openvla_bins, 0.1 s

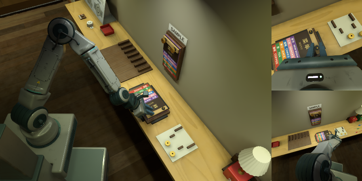R 77 106 1082, 67 36 66, 18 78 -61, 17. Base. Camera 984, -1 -61 -79

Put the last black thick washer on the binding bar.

128 129 129 128 128 128 0 128 128 128
